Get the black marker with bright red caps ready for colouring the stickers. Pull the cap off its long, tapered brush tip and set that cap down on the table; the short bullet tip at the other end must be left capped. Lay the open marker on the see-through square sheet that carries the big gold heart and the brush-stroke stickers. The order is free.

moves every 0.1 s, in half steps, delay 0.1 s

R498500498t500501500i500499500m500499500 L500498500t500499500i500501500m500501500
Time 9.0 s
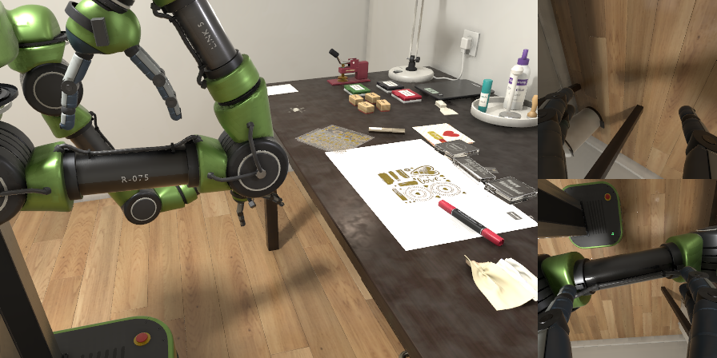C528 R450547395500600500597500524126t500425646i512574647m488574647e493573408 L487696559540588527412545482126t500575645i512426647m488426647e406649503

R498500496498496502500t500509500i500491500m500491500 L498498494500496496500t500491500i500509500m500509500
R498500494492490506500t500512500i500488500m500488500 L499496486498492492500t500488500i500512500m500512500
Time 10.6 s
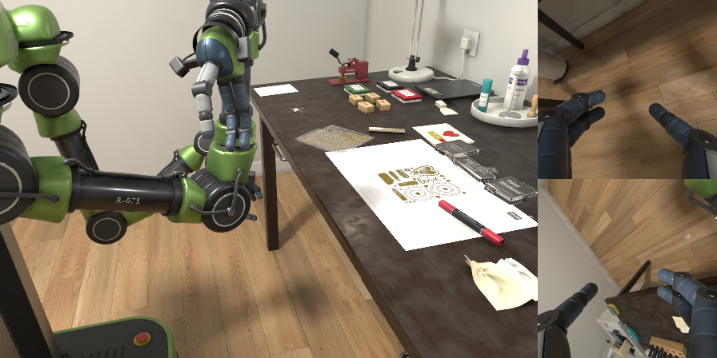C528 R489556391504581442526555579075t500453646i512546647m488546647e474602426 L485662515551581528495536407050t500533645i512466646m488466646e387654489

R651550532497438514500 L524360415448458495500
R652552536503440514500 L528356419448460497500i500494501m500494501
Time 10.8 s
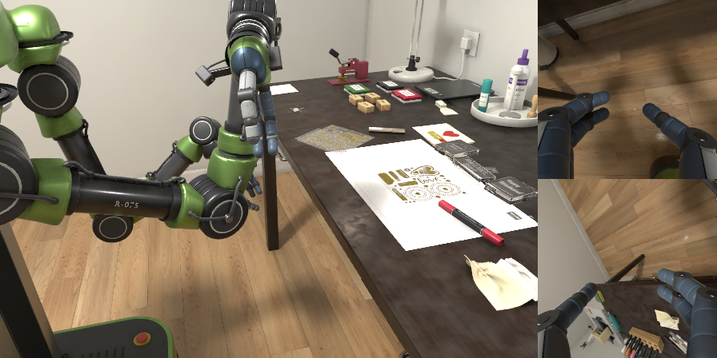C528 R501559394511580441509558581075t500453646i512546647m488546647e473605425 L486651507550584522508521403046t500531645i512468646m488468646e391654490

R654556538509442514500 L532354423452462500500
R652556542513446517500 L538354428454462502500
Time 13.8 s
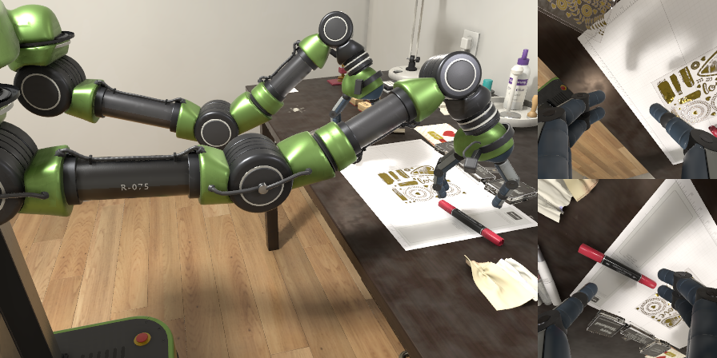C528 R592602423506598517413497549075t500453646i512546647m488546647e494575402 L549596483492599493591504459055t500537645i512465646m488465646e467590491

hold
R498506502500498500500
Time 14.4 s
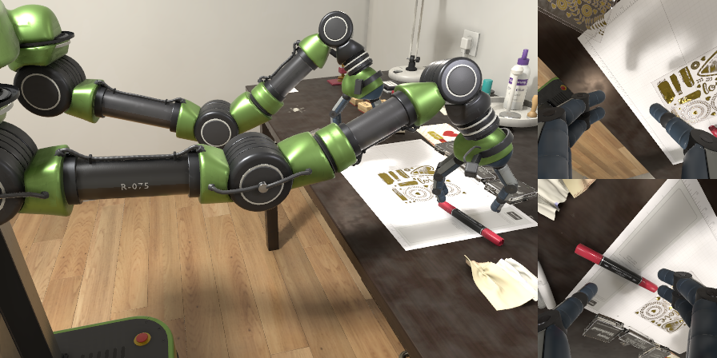C528 R592605423504599516412496547075t500453646i512546647m488546647e494575402 L549596483492599493591504459055t500537645i512465646m488465646e467590491

R502550500i500488500m500488500
R496540496498496502500t500512500i500488500m500488500
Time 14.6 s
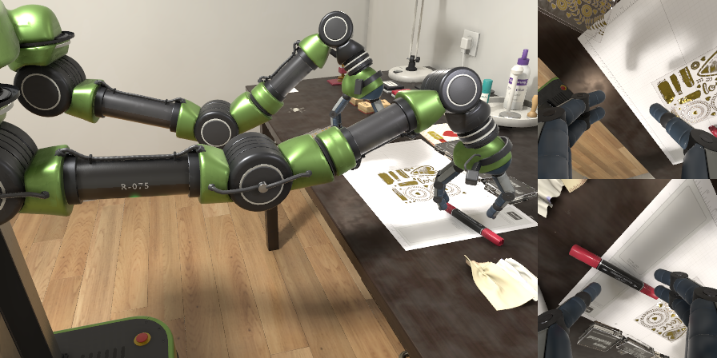C528 R592610424502599514411495544061t500461646i512539647m488539647e494575402 L549596483492599493591504459055t500537645i512465646m488465646e467590491

R492526492498498500500t500512500i500488500m500488500
R487514487498498500500t500512500i500488500m500488500
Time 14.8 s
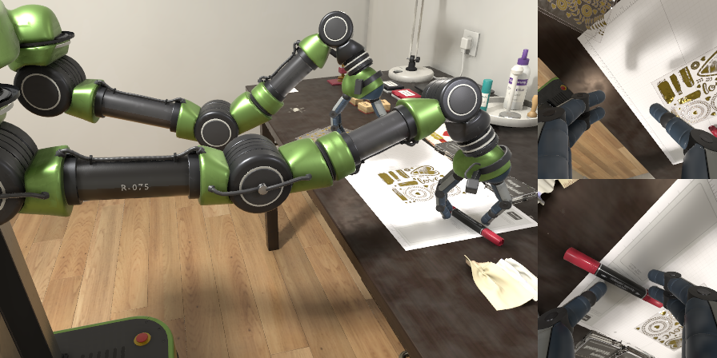C528 R592613423501599514410495544048t500467646i512532647m488532647e494576402 L549596483492599493591504459055t500537645i512465646m488465646e467590491

R481506485496496500500t500504499i500497499m500497499
R479502483496496502500t500512497i500491498m500491498
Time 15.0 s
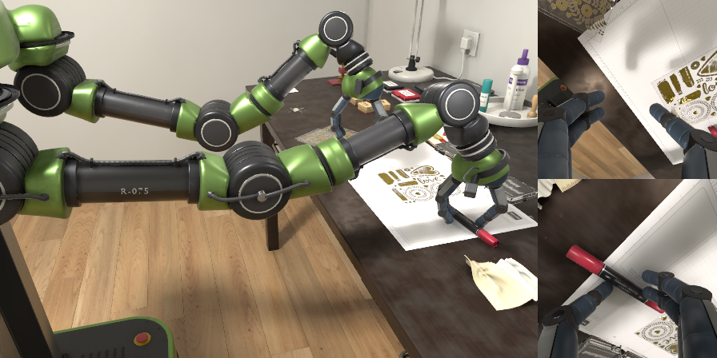C528 R592615422501599513410495543034t500475646i512525647m488525647e493579402 L549596483492599493591504459055t500537645i512465646m488465646e467590491

R477498485496494502500t500520492i500484495m500484495
R477498487496494502500t500524490i500480494m500480494
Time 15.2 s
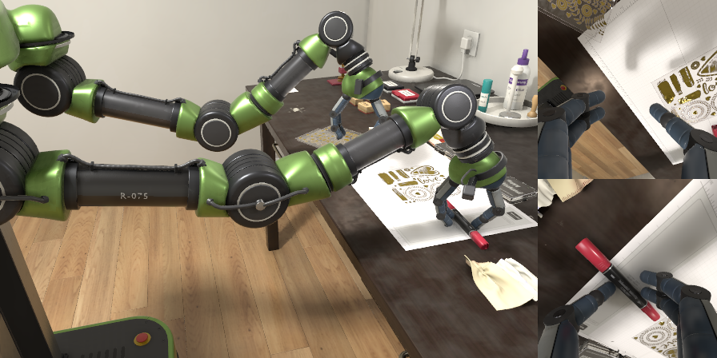C528 R590615421501599512409496542025t500480644i512521645m488521645e493582401 L549596483492599493591504459055t500537645i512465646m488465646e467590491

R475498489494494502500t500496503i500503502m500503502
R474498491494494504500t500493504i500504502m500505502
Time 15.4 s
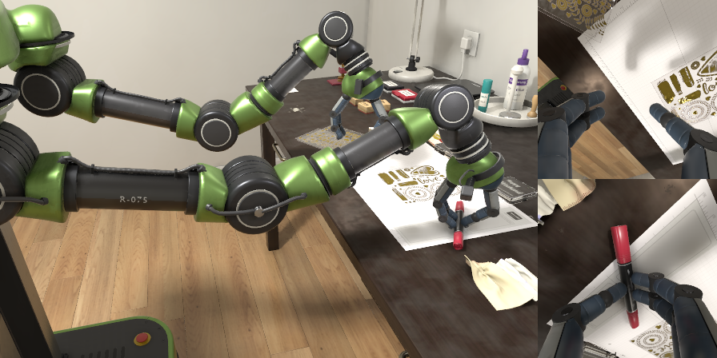C528 R588614420500599511409496540005t500491639i512513643m488512643e492585401 L549596483492599493591504459055t500537645i512465646m488465646e467590491

R474502491494494504500t500495504i500502502m500503502
R476500493494494504500t500493502i500504501m500504501
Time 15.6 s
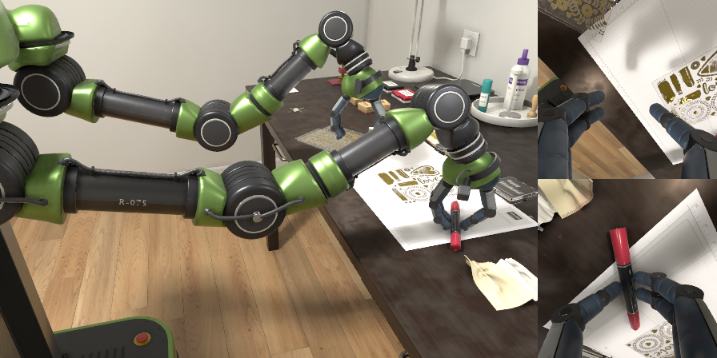C528 R586615419499600509408496539016t500485644i512517645m488517645e491587401 L549596483492599493591504459055t500537645i512465646m488465646e467590491

R476498495494494502500
R478500499494494502500i500503501m500503501
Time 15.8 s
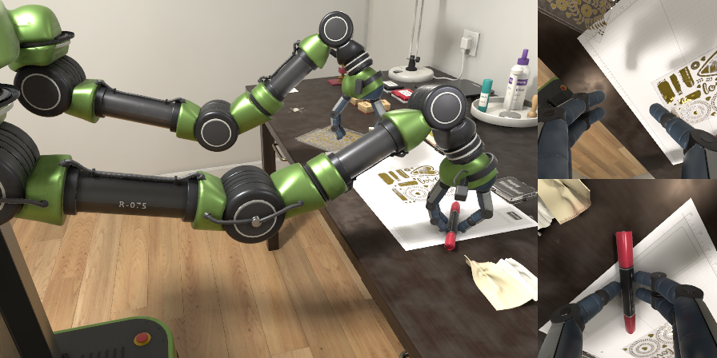C528 R584615418498600507407496537020t500482645i512518646m488518646e491589401 L549596483492599493591504459055t500537645i512465646m488465646e467590491

R482502499496496502500
R488502499496496502500
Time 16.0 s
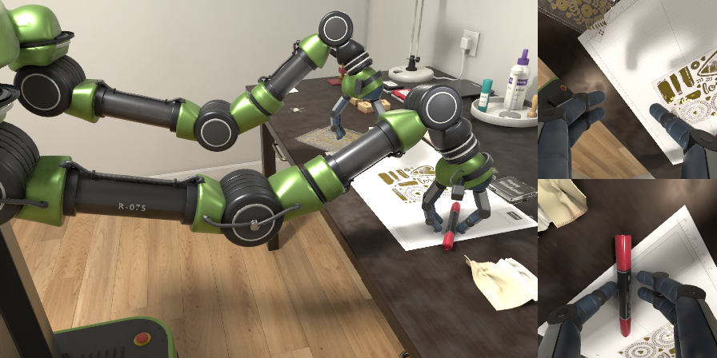C528 R583615418498600506407496536024t500479645i512520646m488520646e490591401 L549596483492599493591504459055t500537645i512465646m488465646e467590491

R492504500
R496502500
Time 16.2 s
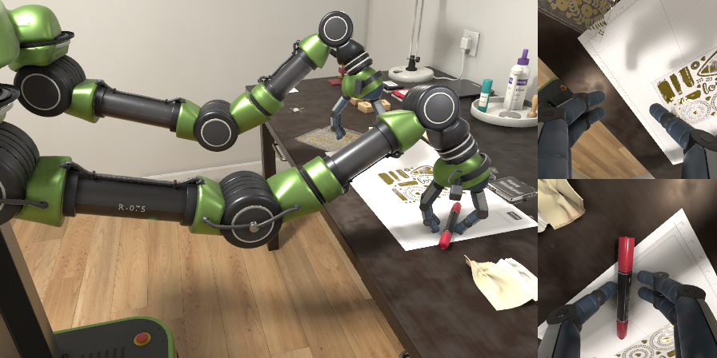C528 R582615418497600505406496535025t500479645i512521647m488520646e490592401 L549596483492599493591504459055t500537645i512465646m488465646e467590491

hold
hold
R494498500
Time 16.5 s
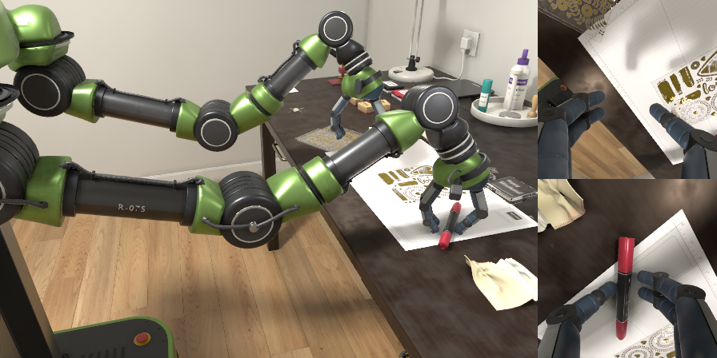C528 R582615418497600504406496534025t500478645i512521647m488520646e490592401 L549596483492599493591504459055t500537645i512465646m488465646e467590491

R492496502
R490492503
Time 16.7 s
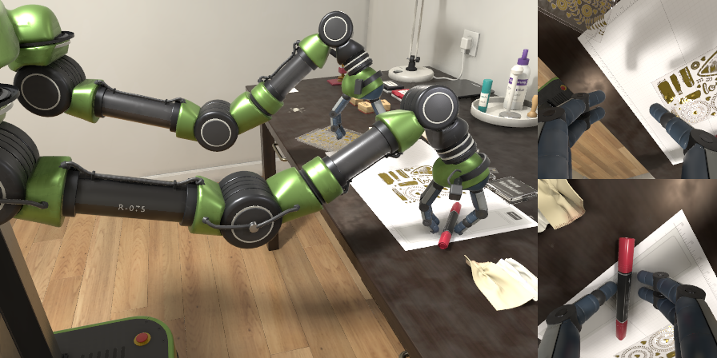C528 R582615418497600504406496534025t500478645i512521647m488520646e490592401 L549596483492599493591504459055t500537645i512465646m488465646e467590491

R488490505t500500501
R490490501500506500500 L498498502
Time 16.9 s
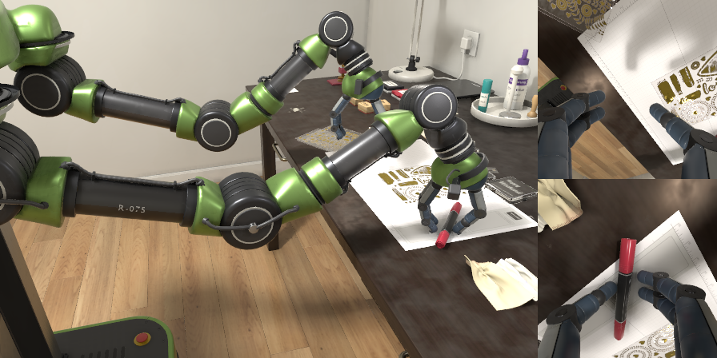C528 R581615418497600504406496535025t500478645i512521647m488520646e489593401 L549596483492599493591504459055t500537645i512465646m488465646e467590491

R494494498500514500500
R498500492500522500500
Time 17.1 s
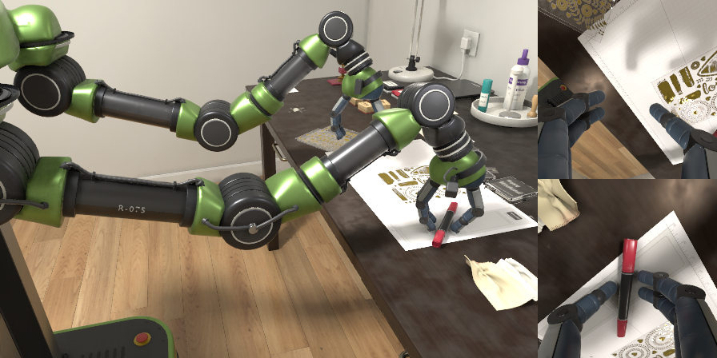C528 R580614418497600504407496536026t500478646i512521647m488520646e489593402 L549596483492599493591504459055t500537645i512465646m488465646e467590491

R499502490500524500500t500500499
R498506492500518500500
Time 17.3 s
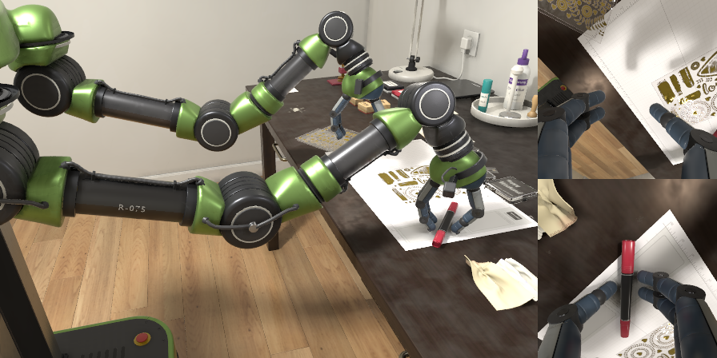C528 R580614418497600505409496542025t500478646i512520647m488520646e489593402 L549596484492599493591504459055t500537645i512465646m488465646e467590491

R498506496
R498504498
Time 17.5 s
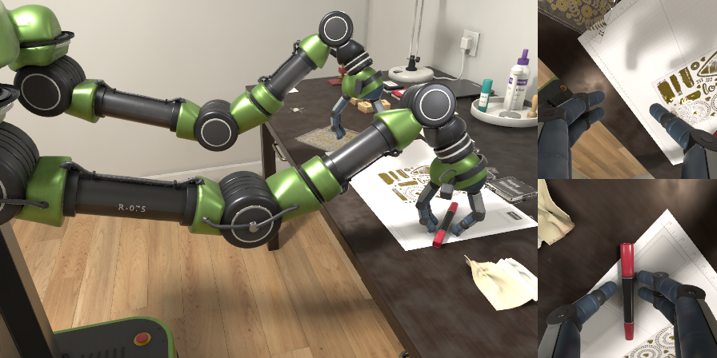C528 R580615417498600505412496547025t500478645i512520647m488520646e489593402 L549596484492599493591504459055t500537645i512465646m488465646e467590491

hold
hold
Rt500500501
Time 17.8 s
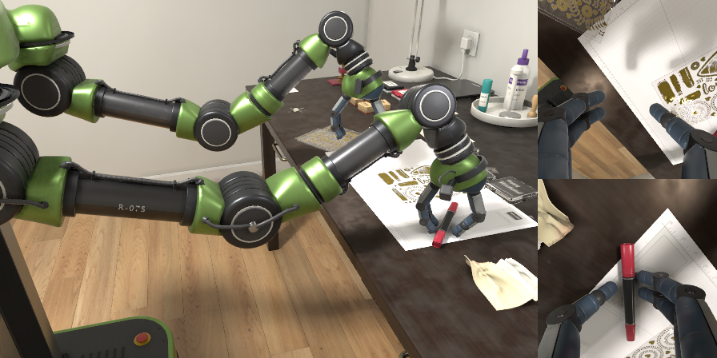C528 R581615417498600505412496547025t500479645i512521647m488520646e489593402 L549596484492599493591504459055t500537645i512465646m488465646e467590491

Rt500504501i500495500m500495500
R496502500
R496504500t500505500i500494500m500495500
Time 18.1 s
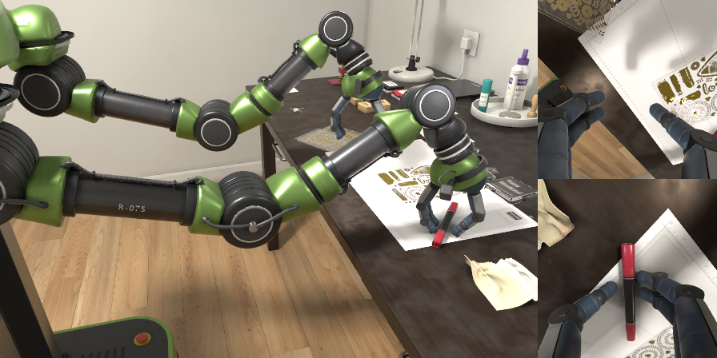C528 R581615417498600505412496547022t500480646i512518647m488518647e489593402 L549596484492599493591504459055t500537645i512465646m488465646e467590491

Rt500506500i500494500m500495500
Rt500506500i500494500m500495500
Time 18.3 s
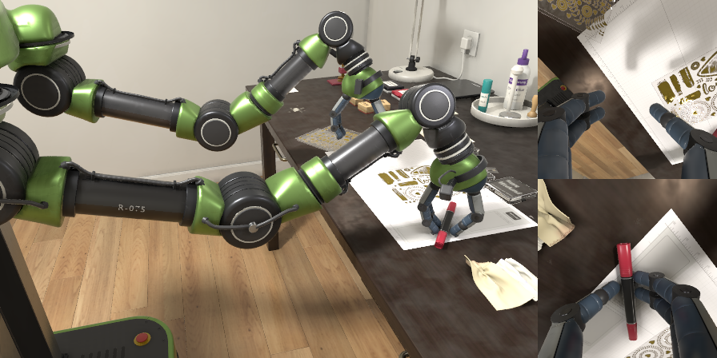C528 R581615417498600505412496547016t500482646i512515647m488515647e489593402 L549596484492599493591504459055t500537645i512465646m488465646e467590491

Rt500506500i500494500m500495500
Rt500507497i500494498m500495498
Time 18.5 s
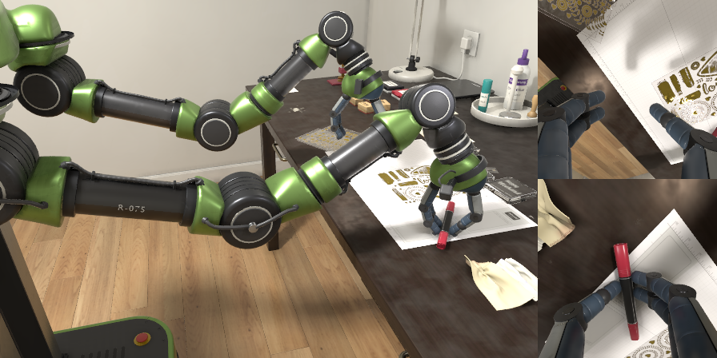C528 R581615417498600505412496547012t500484646i512513647m488514647e489593402 L549596484492599493591504459055t500537645i512465646m488465646e467590491

Rt500518492i500486494m500487495
R496504502t500526486i500479490m500480491
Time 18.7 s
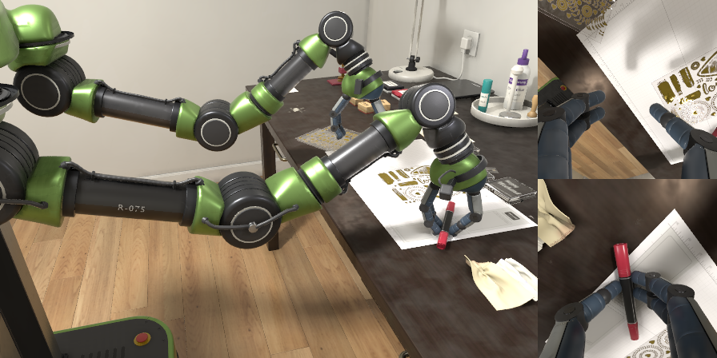C528 R581615417498600504412496547011t500485646i512512647m488513647e489593402 L549596484492599493591504459055t500537645i512465646m488465646e467590491

R498496502t500527486i500478489m500479490
R496486502 L498498498
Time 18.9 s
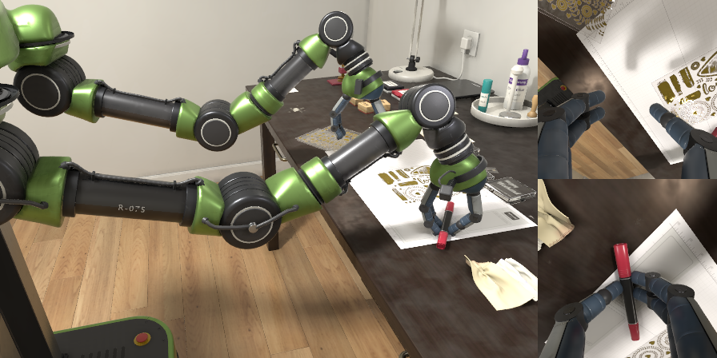C528 R580615417498600505412496547009t500487645i512512647m488513647e489593402 L549596484492599493591504459055t500537645i512465646m488465646e467590491

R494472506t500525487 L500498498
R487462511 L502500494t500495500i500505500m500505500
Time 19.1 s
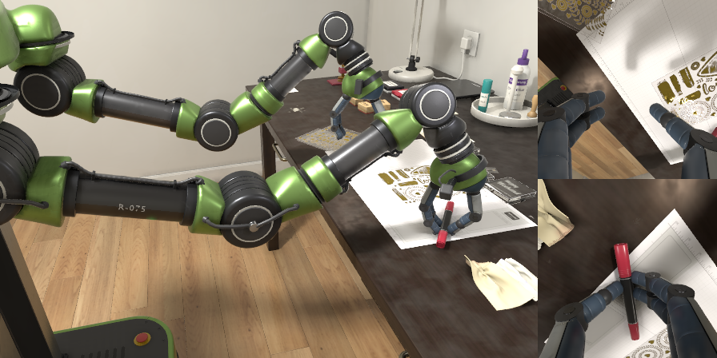C528 R580614417498600505412496547009t500487645i512512647m488513647e489593402 L549596484492599493591504459055t500537645i512465646m488465646e467590491

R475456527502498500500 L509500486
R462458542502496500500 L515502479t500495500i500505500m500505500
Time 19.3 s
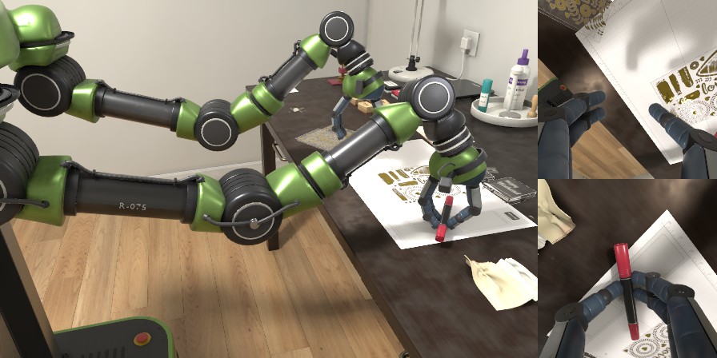C528 R580611418498600505412496547008t500487645i512511647m488512647e490592402 L550596483492599493591504459051t500534645i512467647m488467647e467589490

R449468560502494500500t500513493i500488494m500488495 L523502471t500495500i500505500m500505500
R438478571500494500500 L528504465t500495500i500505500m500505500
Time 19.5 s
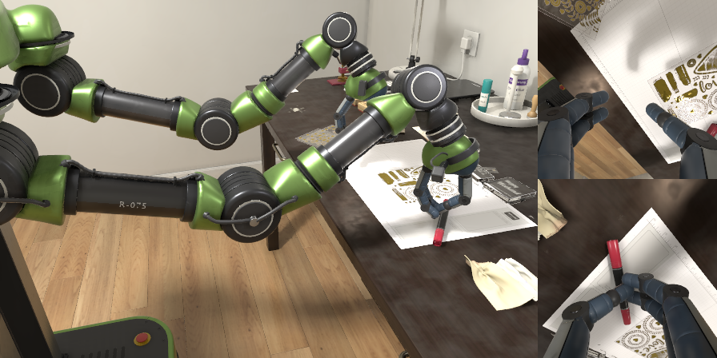C528 R576608422498600505411495546000t500499639i512502643m488503643e489592404 L551596481492599493591504459045t500532645i512469647m488469647e468588490

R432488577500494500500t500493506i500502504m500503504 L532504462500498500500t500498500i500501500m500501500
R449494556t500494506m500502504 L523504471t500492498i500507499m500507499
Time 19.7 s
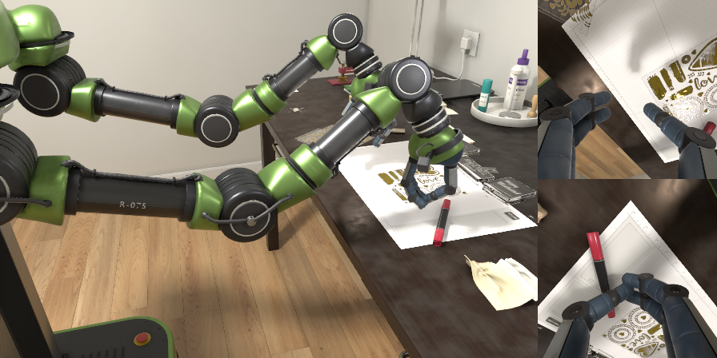C528 R571606428498600505411496545000t500499640i512503643m488503643e487594407 L554597478492599493591505459039t500529645i512472647m488472647e468586488

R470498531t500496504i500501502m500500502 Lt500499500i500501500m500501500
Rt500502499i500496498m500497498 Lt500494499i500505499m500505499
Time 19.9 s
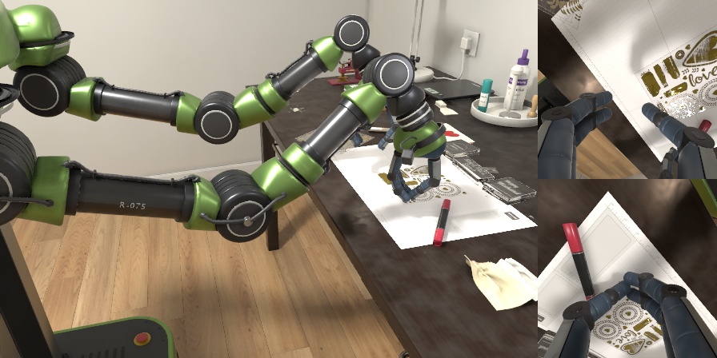C528 R567606433498600505410496543000t500494645i512504647m488505647e485596411 L556597476491599493591505459033t500525644i512475646m488475646e469583486

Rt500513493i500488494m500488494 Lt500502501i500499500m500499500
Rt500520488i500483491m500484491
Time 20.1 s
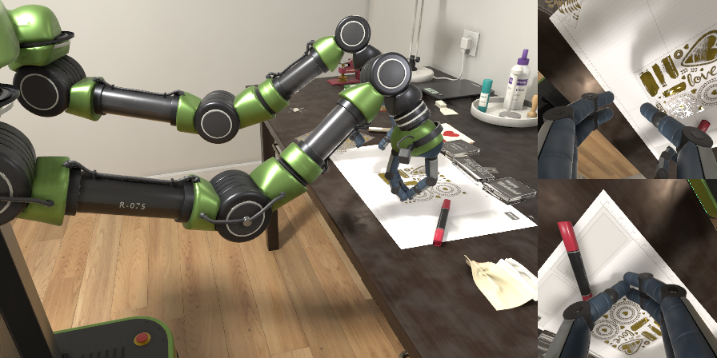C528 R567606434498600505410496543000t500495644i512503646m488504646e485597411 L557597475492599493591505459031t500524644i512476646m488476646e469583486

R500498498t500515492i500487494m500487494
R506498490t500505496i500497497m500497497
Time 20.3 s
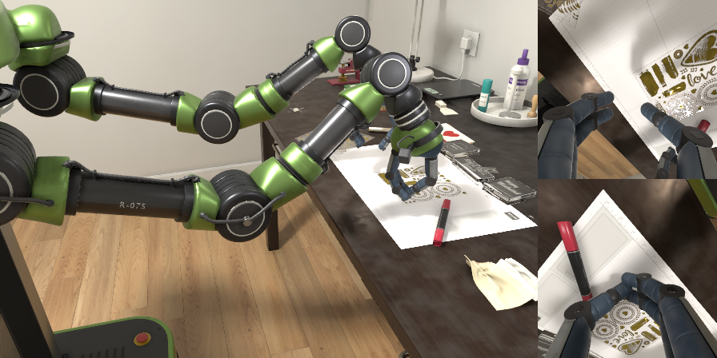C528 R567606434498600506410496543000t500498643i512501645m488502645e485597411 L557597475492599493591505459034t500526645i512475646m488475646e469583486

R515498479t500490501i500511501m500511501
R528498465498500500500t500482503i500515501m500516502
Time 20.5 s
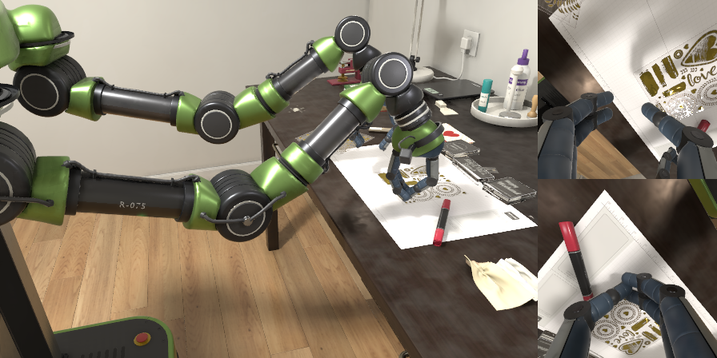C528 R567606433498600505410495543000t500497642i512502645m488503645e485596411 L557597475492599493591505459035t500526645i512475646m488475646e469583486

R538498454t500483503i500517502m500516502
R547500448496500500500i500511501
